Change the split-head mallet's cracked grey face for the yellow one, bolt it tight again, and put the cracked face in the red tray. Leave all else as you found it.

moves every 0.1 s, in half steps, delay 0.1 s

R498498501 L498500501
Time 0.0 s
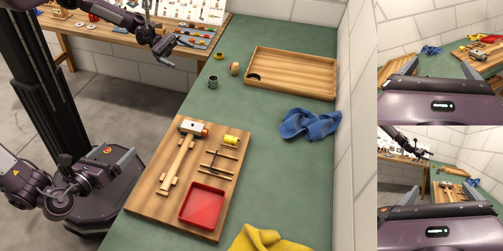C546 R451659381548507587584468456110e374584351 L493663504579507439440530426110e385608527

B504497503
B515490510
B528481518
R506504494 L506500494 B536476523
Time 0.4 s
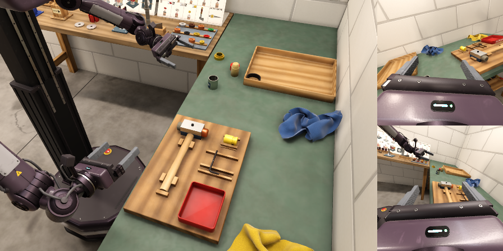C546 R454658379547507588585467458110e377585348 L494663503580507440441530425110e386608524

B536476523
B529481518
B516489510
hold
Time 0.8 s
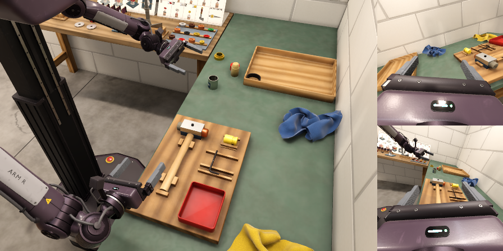C546 R472660367541506591587469463110e395585334 L504663493583508445446531422110e392609510

hold
hold
hold
hold
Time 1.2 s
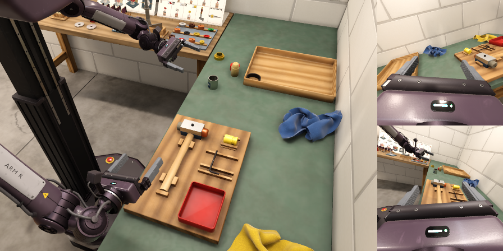C546 R469658370541507591587467464110e396584332 L501663497583507445446530421110e392608510

hold
hold
hold
L494498506
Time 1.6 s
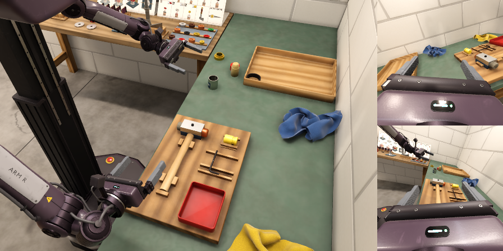C546 R471659369541507591587468463110e396585333 L503663494583507445446531422110e392609509

L497498504500500500488
R504498503502502504500 L500496500504500495500
R510498506506508506492 L500490496510502488460
R516496512513516511500 L497478490520502473460
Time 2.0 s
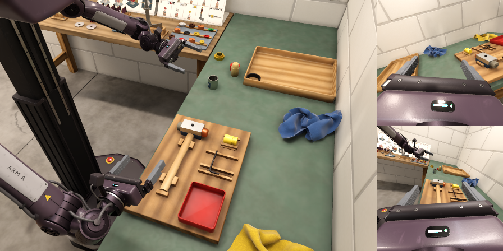C546 R471659369542506591587470462110e396585333 L502662495584506445447534422110e392608509

R523494517519526519485 L494464485535504459460
R528494523525532525500 L490458481542504451460
R532494521528534526480 L489456479544504447460
R535494522529536528500 L493456479545504444460
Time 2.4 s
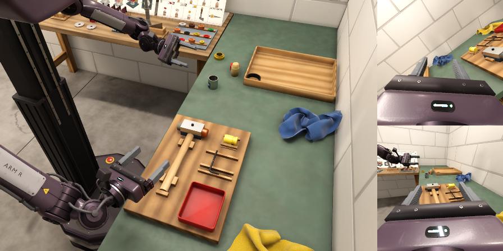C546 R477658373559500581581491441089e391587334 L501654491582495443461568437057e390607511

R535494522527536529494 L492460477544504442466
R535496522527536529500 L492464477544504442500
R534496521529536528493 L489466476542502443500
R532498521529536528500 L489468476541502442500
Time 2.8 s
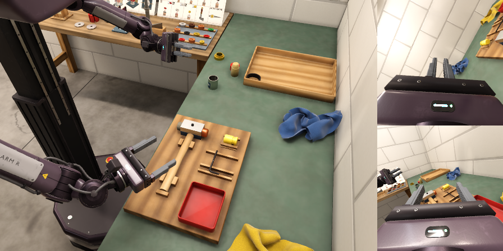C546 R485657378579500562560522423075e383590336 L499646485575481437496594467016e390606518

R531498520526536527493 L489472476541502442500
R531498520526536527500 L489474476541502442500
R529500521529536528493 L489474476540502440500
R529500521529536528500 L490476478540502440500
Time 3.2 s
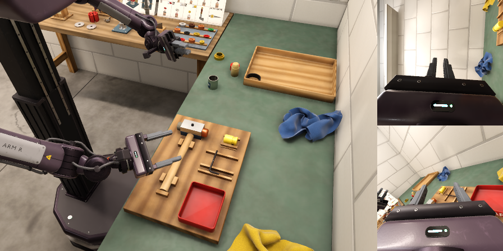C546 R492657382592508539530549418061e379594340 L497640479563471428539592497016e395604528

R528500519527536529493 L490478478538502439500
R527500520527536529500 L488480477538502439500
R526502520529536528493 L489482479537502437500
R527502520529536528500 L489484479535504438500
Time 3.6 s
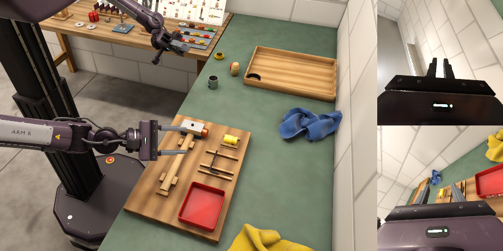C546 R499657386596523516496569428047e377598345 L495635474547468418576562519016e403600539

R526502520527536529493 L489486479535504438500
R523504522527536529500 L487486480534504436500
R522504520527536529494 L488488482531504436500
R522502520529536528500 L491490482530506434500
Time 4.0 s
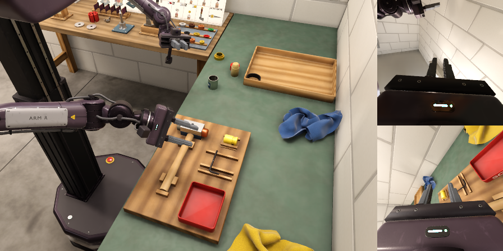C546 R505658391591542496462578450034e380604354 L493632470529472408596512526016e413595549

R522502520529536528493 L491492482530506434500
R520504521527536529500 L492494484529506435500
R520504521526534527493 L492496484527508436500
R519502524528534526500 L492496484526508434500
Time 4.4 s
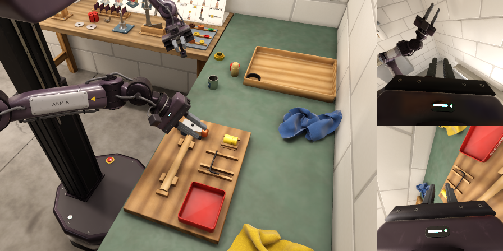C546 R510659396577562484436574481020e387610366 L492631466512483402589459519016e424587557

R518502525529536528494 L492498486526508434500
R518500525527536529500 L493500488526510434500
R517500523526532527500 L495500487525512432500
R512500518520526521500 L498502488523512433500
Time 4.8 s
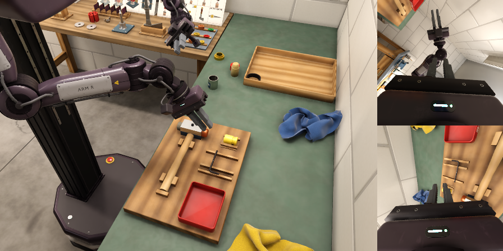C546 R515660401557580482421559514013e398613380 L491631464500499400558418501016e435577562

R507498512514518513500 L498502488523512433500
R501498506508510507500 L499502489522514431500
R498498501504502503503 L499504489520516432500
R498498496500500500500 L502506490520516432500
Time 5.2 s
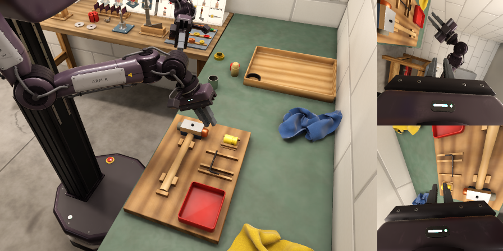C546 R517660404547587484418550529013e405612388 L492632461494518402508402482016e442568565

L504506491519516433500
R497498499 L507506492519518433500
R497498499500500500495 L507506492519518433500
L508506489519520433500
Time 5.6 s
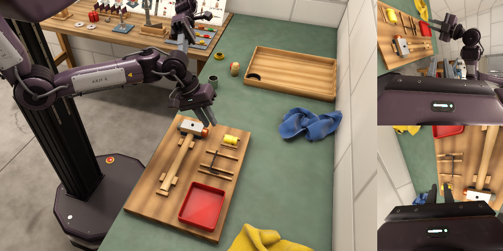C546 R517660404547587483418550529016e405612388 L493634459495535406456415471016e447563565

L510508488520522435500
L512508489520522435500
L514508488519522433500
L514514488518524436500
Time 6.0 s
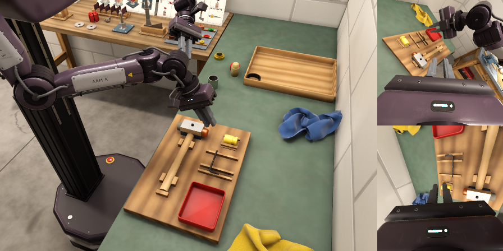C546 R517660404547587483418550529011e405612388 L496636457502549413417452471016e449561565

L514520488516524441500
L513538491515518451500
L508566494511512462500
L503566494506508477500
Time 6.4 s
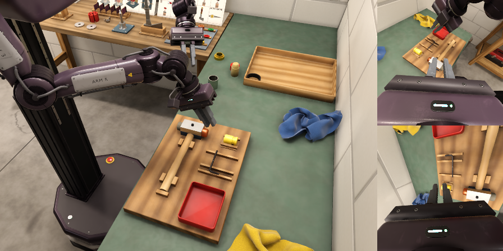C546 R517660404547587483418550529011e405612388 L500643455511556418402493482016e450564563

L498550496
L497528499
hold
hold
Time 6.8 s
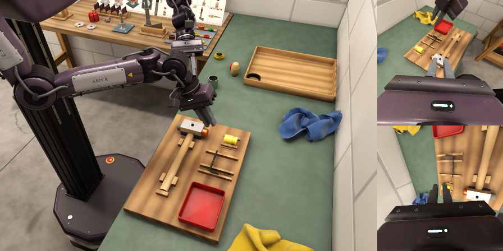C546 R517660404547587483418550529011e405612388 L500653455512557419401500485016e450572560

hold
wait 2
R495498498 L495496498
hold
R496498497
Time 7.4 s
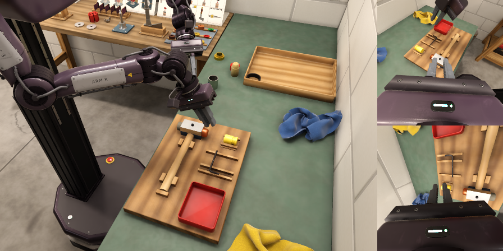C546 R517660404547587483418550529011e405612388 L500653454512557419401500485016e450572560

hold
hold
R497500499 L499500498
R497508499e502508504 L499508498e501514497
R497520499e502522504 L497522499e499528498
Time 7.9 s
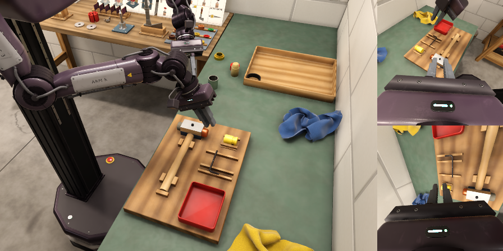C546 R517660404547587483418550529011e405612388 L500653454512557419401500485016e450572560

R497534499e502536504 L495534498e501540497
R497544499e502542504 L496544497e503546496
R497552499e502542504 L499550498e502550495
R499544498e502540504 L499544498e500548496
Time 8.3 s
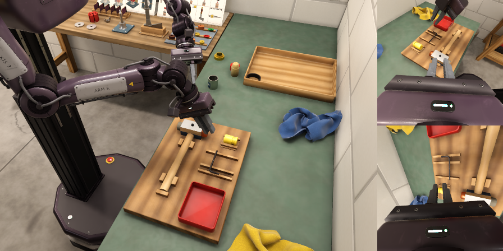C546 R516669404547587483418550529011e405619388 L500662454512557419401500485016e450580560

R497536499e504540503 L497538499e502542499
R497538499e503540501 L496538500e502542499
R497540499e503540501 L497540499e501542497
R497538499e504540503 L497540499e501542497
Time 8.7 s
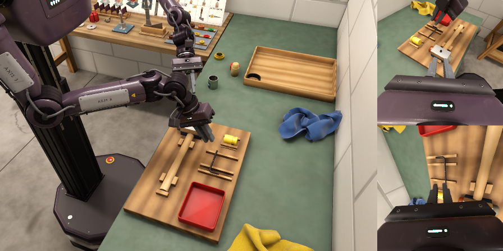C546 R516679404547587483418550529011e405628389 L500672454512557419401500485016e450589559

R497538499e504540503 L500536500e502542499
R497536499e503540501 L497536499e500542500
R497530499e504540498 L497530499e501538502
R497516499e504530498 L497516499e501526502
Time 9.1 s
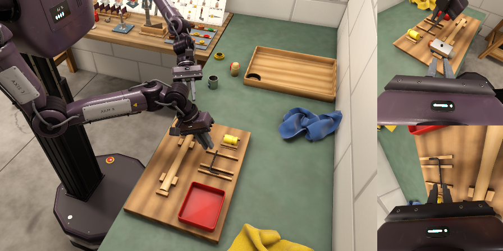C546 R516688404547587483418550529011e405637389 L500681454512557419401500485016e449598560

L497504499
hold
hold
hold
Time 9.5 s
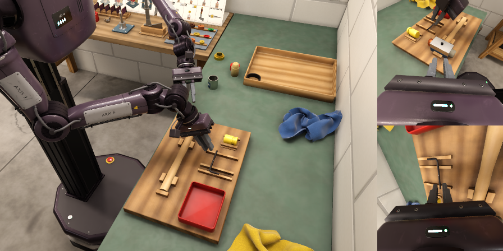C546 R516689404547587483418550529011e405641388 L500682454512557419401500485016e449601560

hold
R503508496
R509516495
R516526492
R519532490499498498500
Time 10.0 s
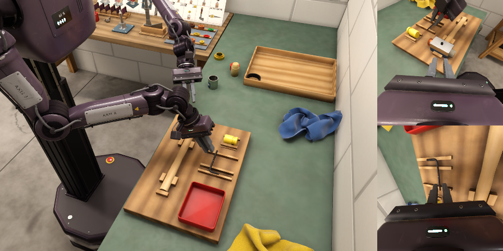C546 R518691403547587483418550529011e406641389 L500682454512557419401500485016e449601560

R516530492
R510522497
R505512497
R501506497
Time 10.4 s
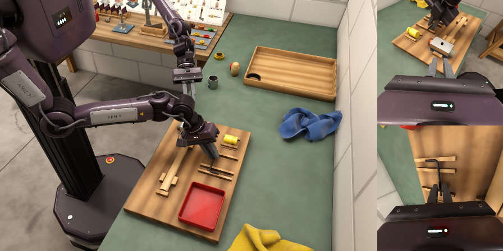C546 R522697402547587483418550528011e408640391 L500682454512557419401500485016e449601560

L497498499
hold
R497498499500500500489
hold
R499500498
hold
